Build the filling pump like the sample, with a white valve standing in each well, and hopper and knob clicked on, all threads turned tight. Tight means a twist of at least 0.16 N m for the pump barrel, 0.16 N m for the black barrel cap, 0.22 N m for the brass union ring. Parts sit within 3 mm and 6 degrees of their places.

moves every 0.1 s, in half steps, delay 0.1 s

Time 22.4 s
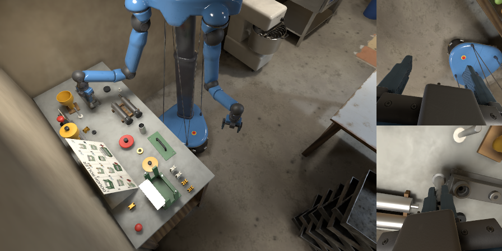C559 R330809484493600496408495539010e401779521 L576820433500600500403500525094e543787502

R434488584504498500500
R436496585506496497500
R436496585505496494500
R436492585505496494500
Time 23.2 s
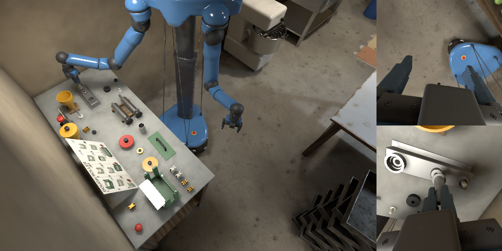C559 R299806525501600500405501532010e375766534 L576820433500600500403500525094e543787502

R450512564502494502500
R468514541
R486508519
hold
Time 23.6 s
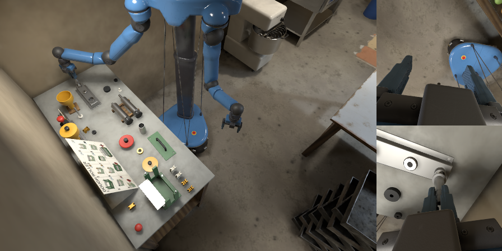C559 R291809535501600500405501530010e370761538 L575820433500600500403500525094e543787502

R500498498500500500500
hold
hold
R500506500
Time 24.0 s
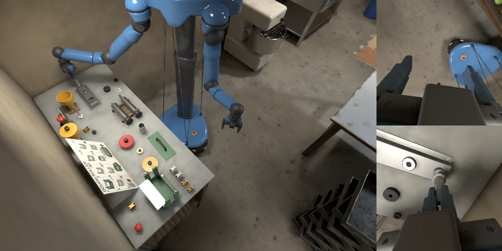C559 R291809535501600500405501530010e370761538 L576820433500600500403500525094e543787502

R500514500
R500520500
R500522500
R502522500
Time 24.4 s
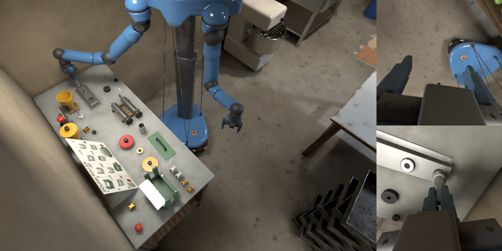C559 R291812535501600500405501530010e370761538 L576820433500600500403500525094e543787502

R500518502
R500510502
hold
hold
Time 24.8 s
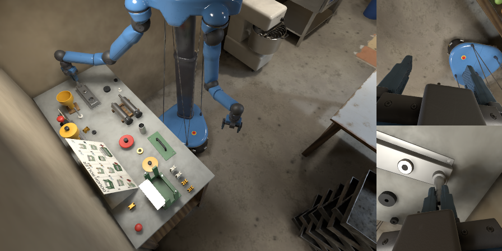C559 R291815535501600500405501530010e370762538 L576820433500600500403500525094e543787502

R500502500500500500514
hold
hold
hold
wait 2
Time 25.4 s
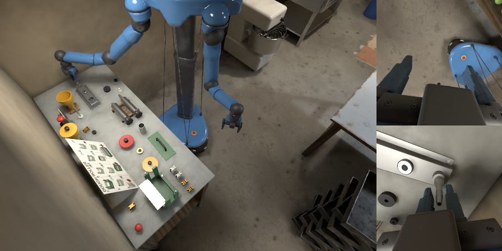C559 R291816535501600500405501530024e370762538 L576820433500600500403500525094e543787502

R500478500
R500442500
R509430487500498500504
R523444464500492500500
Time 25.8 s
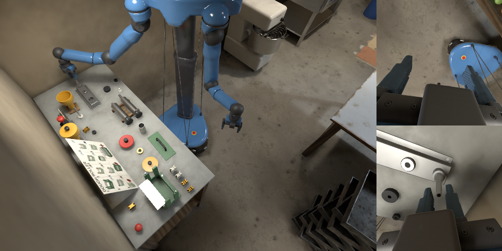C559 R291808535500600500404500530024e370761538 L576820433500600500403500525094e543787502

R539468441500486504508
R557488427499484510500
R569502422499482512510
R573510422497480512500
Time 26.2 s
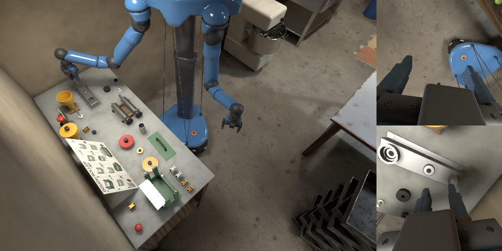C559 R303802519494600500402494518035e381770532 L576820433500600500403500525094e543787502

R575514422497478510504
R575516424497478506500
R575518424498478504504
R575518424498478502500
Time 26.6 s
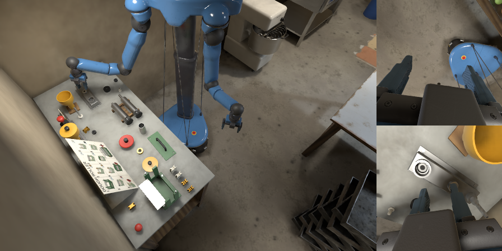C559 R320805502488599496401488501043e397779528 L576820433500600500403500525094e543787502

R575518424500476500503
R577518425500474498500
R579518425500474496504
R577516425500472496500
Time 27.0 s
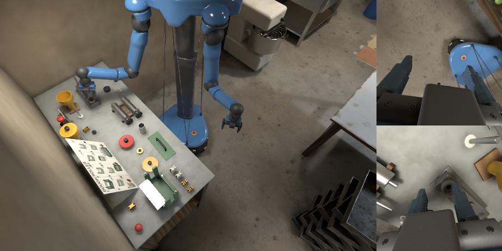C559 R337809485489599495402489482050e407782525 L576820433500600500403500525094e543787502

R577518425500472496504
R577518425502472496500
R577516427503472494503
R577516427503470494500
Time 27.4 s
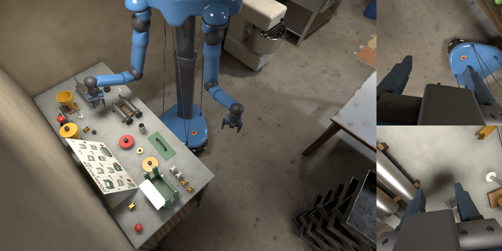C559 R353813470493600495407491463057e412783523 L576820433500600500403500525094e543787502

R579518427505470494504
R579516427507472495500
R577516427505472494500
R577516427505472494500
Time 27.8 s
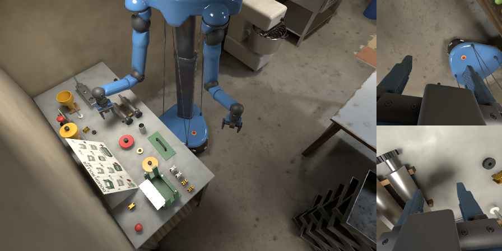C559 R372817452498600498419497441061e417782515 L576820433500600500403500525094e543787502

R577516427505472494500
R577516427502472498500
R575514424498474500503
R577512425498476498500
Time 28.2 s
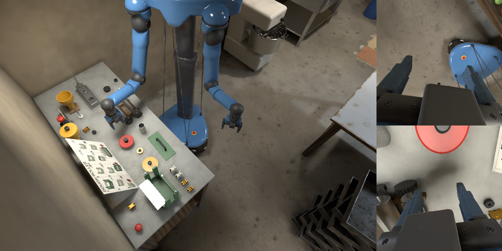C559 R387821437500600501432500427061e419781509 L576820433500600500403500525094e543787502

R577506425498476498500
R577502425498476500500
R577502425500478500500
R575506426500480500500
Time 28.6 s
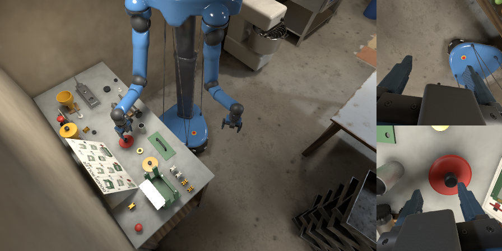C559 R405822420500600500447500415064e423777498 L576820433500600500403500525094e543787502

R573522430498480500500
R568544436498482500500
R553552449498488500500
R535544467498492498500
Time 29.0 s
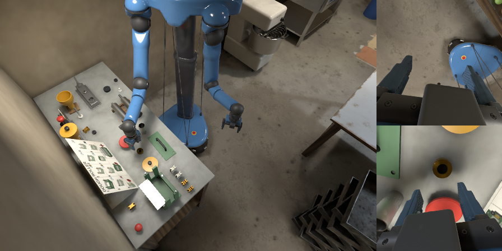C559 R421829405500600501459500409064e428769486 L576820433500600500403500525094e543787502

R520530482
R507512493498498500500
hold
hold
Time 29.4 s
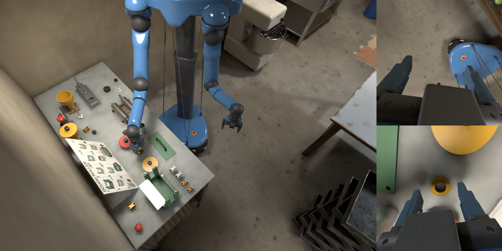C559 R425834401500600500462500407064e430765481 L576820433500600500403500525094e543787502

R498500502
hold
hold
R498500500
R498500500
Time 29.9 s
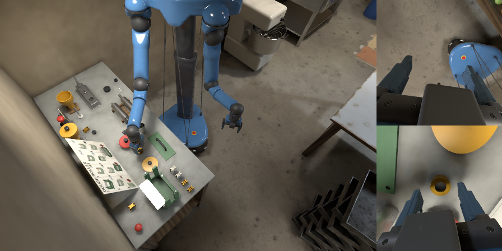C559 R424834402500600500462500407064e430765481 L576820433500600500403500525094e543787502

hold
hold
R498526500500500500493
R496548498
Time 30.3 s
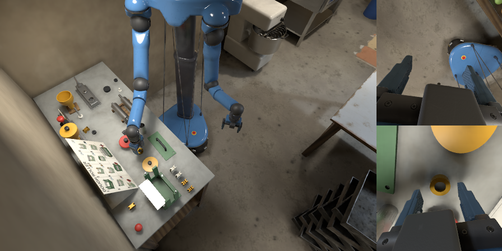C559 R424835401500600499462500407064e429765481 L576820433500600500403500525094e543787502

R498540500
R498520500
R500508500
hold
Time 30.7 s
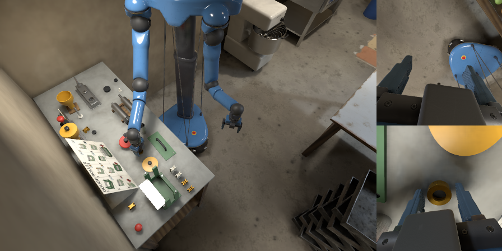C559 R423843401500600500462500407057e429763478 L576820433500600500403500525094e543787502

hold
R500500500500500500473
hold
hold
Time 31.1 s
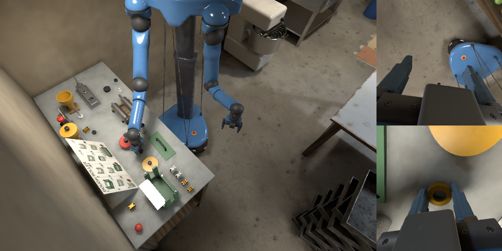C559 R424843401500600500462500407041e429763478 L576820433500600500403500525094e543787502

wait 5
R500498500
hold
hold
R502488502
R501476506
R500458524500494500500
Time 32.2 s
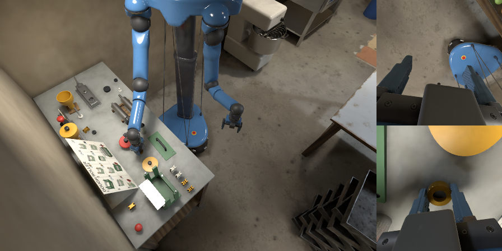C559 R424841401500600500462500407041e429765480 L576820433500600500403500525094e543787502

R498442546500486500500
R492434566500484500500
R483432579502484500500
R464444583502488500500
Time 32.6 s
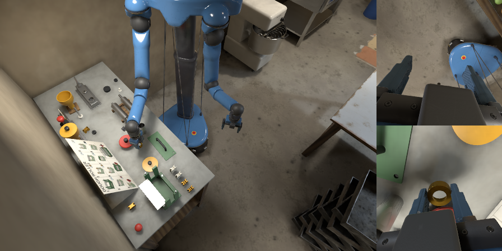C559 R423830410500600499470499405041e430773491 L576820433500600500403500525094e543787502

R446460582502492500500
R431472578
R421480575502500500500
R417482575498504502500
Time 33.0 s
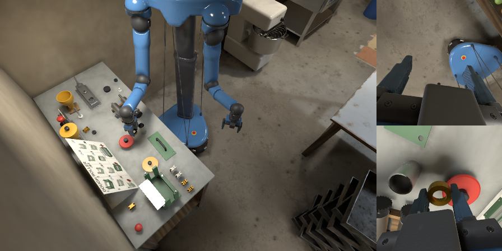C559 R410820430500600499476500403041e426781507 L576820433500600500403500525094e543787502

R417482573494506503500
R417482571492506503500
R415482571491508505500
R415482571493510507500
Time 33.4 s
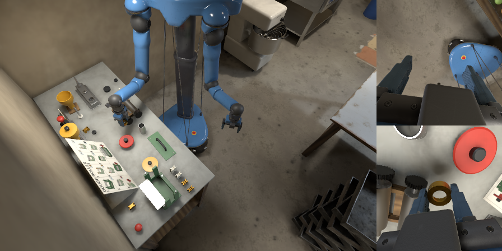C559 R394816444499600495473495404041e424784517 L576820433500600500403500525094e543787502

R415482571495510508500
R415484571495510508500
R415484573495512508500
R415482573497512508500
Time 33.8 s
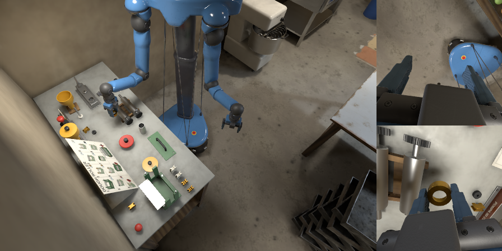C559 R375813459494599490466488407041e423786525 L576820433500600500403500525094e543787502

R415482573499510508500
R415482571499510508500
R415482571501512506500
R415482573501510506500
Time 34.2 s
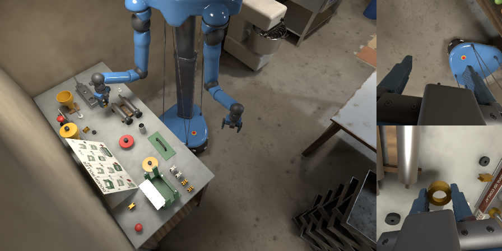C559 R357809475488599488459484410041e420786528 L576820433500600500403500525094e543787502

R413482572501510506500
R415482573503508506500
R415480575504506504500
R415480575504506504500
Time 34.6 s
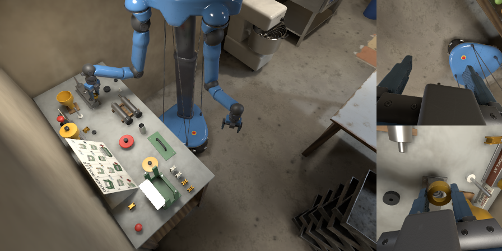C559 R336804493483598491453484413041e409783529 L576820433500600500403500525094e543787502

R417482573506506503500
R417482573506504501500
R419482573506502499500
R419484573507500495500
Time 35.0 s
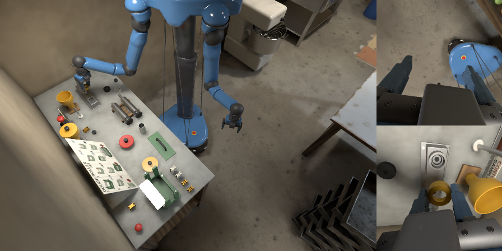C559 R320801508482598494451486414041e399780530 L576820433500600500403500525094e543787502

R421488573505500490500
R425496574505500484500
R427504572506498478500
R438514561504498480500
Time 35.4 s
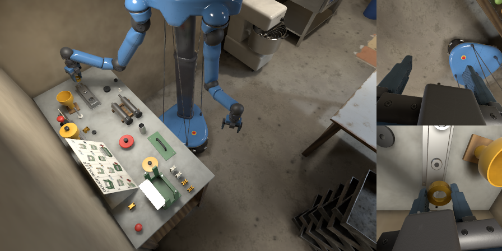C559 R302799524490599498450494414041e382771534 L576820433500600500403500525094e543787502

R451524548501500488500
R471518528
R491504507
hold
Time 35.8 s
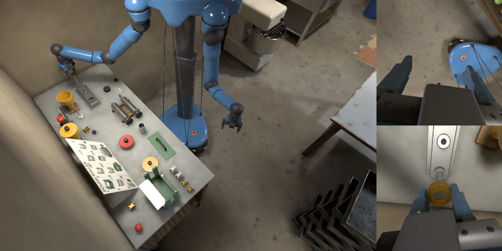C559 R291803535501600500450500413041e369761538 L575820433500600500403500525094e543787502

hold
hold
hold
R498508502
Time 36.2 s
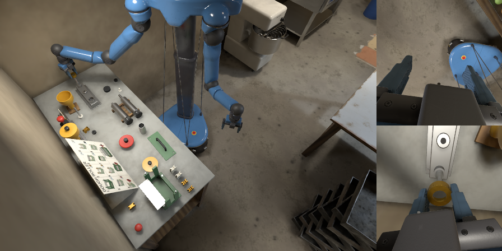C559 R291803535500600500450500413041e369761538 L576820433500600500403500525094e543787502

R496516502
R498520500
R500524498
R502536500
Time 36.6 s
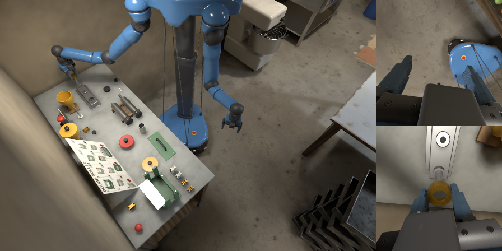C559 R291807535500600500450500413041e370761538 L576820433500600500403500525094e543787502

R500546500
R500552500
R500552500
R500552500
